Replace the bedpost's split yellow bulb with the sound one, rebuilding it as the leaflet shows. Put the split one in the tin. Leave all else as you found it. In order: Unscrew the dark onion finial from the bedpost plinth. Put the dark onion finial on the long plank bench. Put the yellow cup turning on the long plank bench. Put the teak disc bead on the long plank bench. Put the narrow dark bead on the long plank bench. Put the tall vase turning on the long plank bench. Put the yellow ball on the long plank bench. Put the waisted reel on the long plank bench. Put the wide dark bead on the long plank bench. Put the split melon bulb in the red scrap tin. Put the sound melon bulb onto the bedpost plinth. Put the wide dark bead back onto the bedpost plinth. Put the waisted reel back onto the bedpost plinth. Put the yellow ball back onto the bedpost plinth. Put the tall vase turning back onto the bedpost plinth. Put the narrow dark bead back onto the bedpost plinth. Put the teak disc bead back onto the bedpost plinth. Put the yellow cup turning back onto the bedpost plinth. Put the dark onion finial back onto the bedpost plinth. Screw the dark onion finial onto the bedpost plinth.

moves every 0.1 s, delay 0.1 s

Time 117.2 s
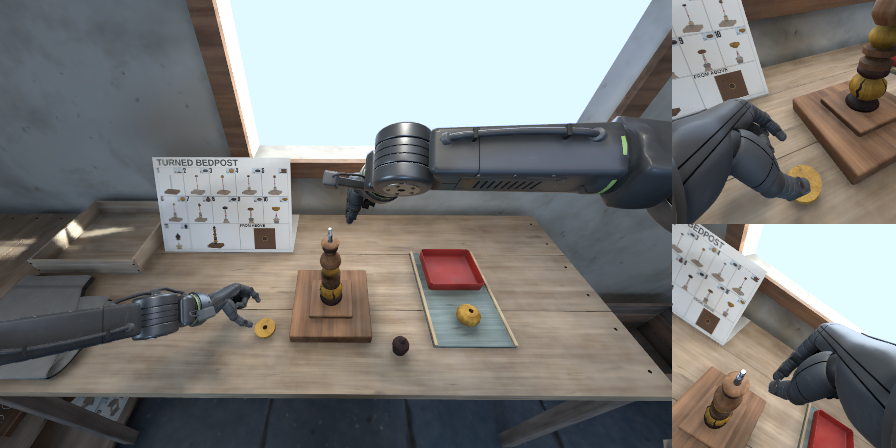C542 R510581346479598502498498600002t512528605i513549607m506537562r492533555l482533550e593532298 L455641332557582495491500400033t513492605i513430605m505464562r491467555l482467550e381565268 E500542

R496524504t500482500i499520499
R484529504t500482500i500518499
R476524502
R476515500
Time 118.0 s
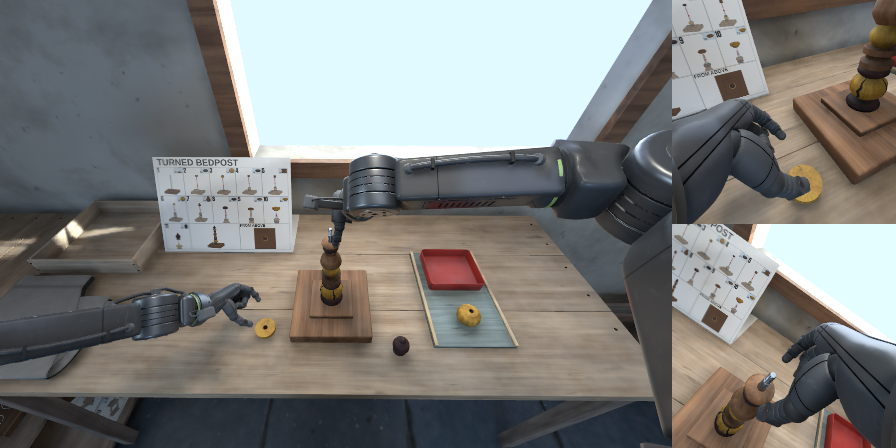C542 R503591348479598502498498600037t512505605i513573605m506537562r492533555l482533550e586537303 L455641332557582495491500400033t513492605i513429605m505464562r491466556l482467551e381565268 E500542

hold
R498510499i500499500
R495520499t500504500i500495500e492508505
R494524499
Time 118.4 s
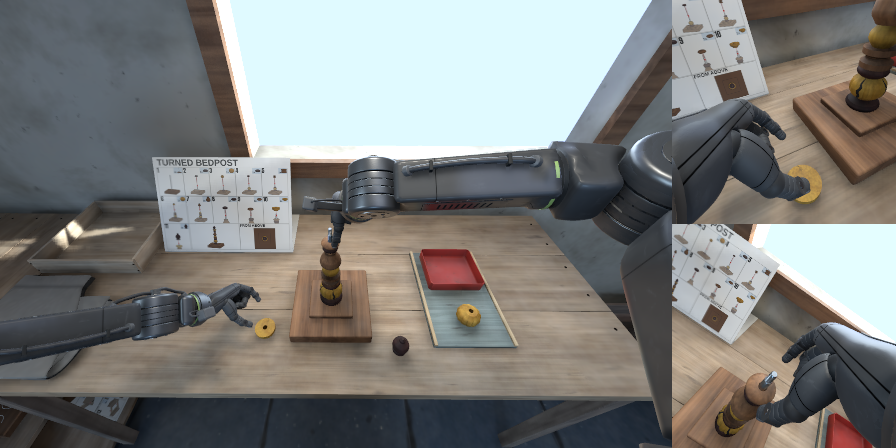C542 R502595348479598502498498600034t512507605i513570605m506537562r492533555l482533550e585539304 L455641332557582495491500400033t513492605i513429605m505464562r491466556l482467551e381565268 E500542

R496521499i500496500
R498513499t500503500i500495500
Rt500503500i500495500
Rt500504500i500495500
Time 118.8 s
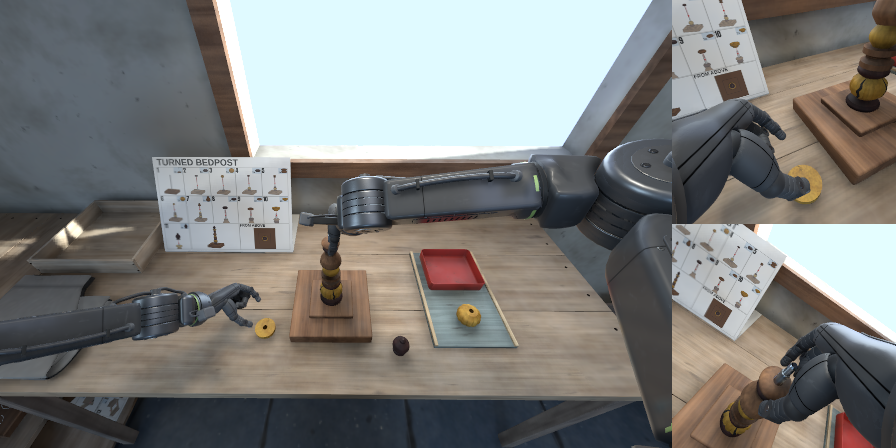C542 R501599348479598502498498600027t513510605i513564606m506537562r492533555l482533550e583541305 L455640332557582495491500400033t513492605i513429605m505464562r491466556l482467551e381565268 E500542

Rt500504500i500495500
Rt500504500i500495500
Rt500504500i500494500
Rt500503499i500497499
Rt501507499i501493498m500500498r500501498l501500498
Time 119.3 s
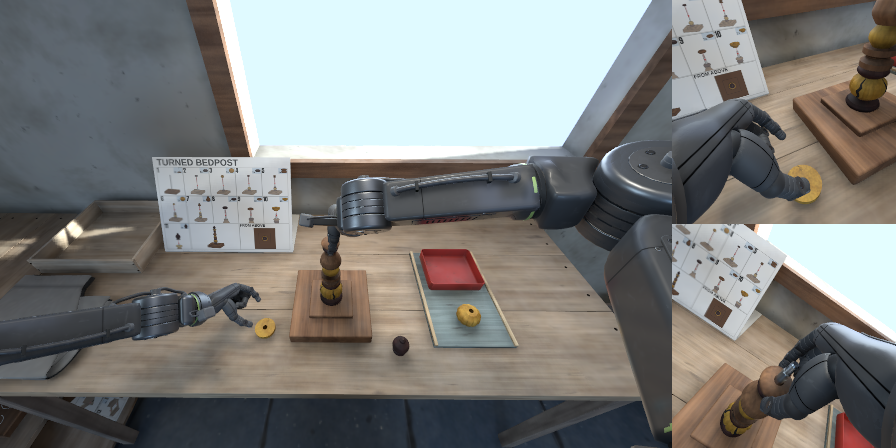C542 R501599348479598502498498600023t513513605i513560606m506537562r492533555l482533550e583541305 L455641332557582495491500400033t513492605i513429605m505464562r491466556l482467551e381565268 E500542

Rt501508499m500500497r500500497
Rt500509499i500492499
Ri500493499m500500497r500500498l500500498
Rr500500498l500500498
